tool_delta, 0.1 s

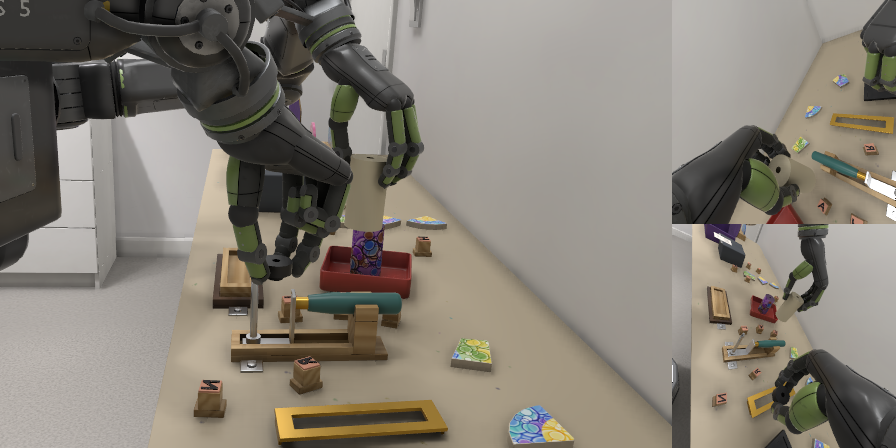R -38 191 496, 0 100 1, 61 0 79, 18, tips 15 30 124, 24 63 125, 6 64 126, -10 43 56, -22 42 51. L 45 160 714, 0 100 0, -88 0 47, 35, tips 15 -22 124, 22 -71 126, 4 -73 126, -12 -64 122, -28 -66 109. Base. Camera 358, 2 30 95, 100 -6 0

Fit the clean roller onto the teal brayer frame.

R500500500500500500485t500513496i499495498m501491496r500500500l501500500 L522514500499500519485t501476493i499516496m500511497r500500500l500500500 B500500500
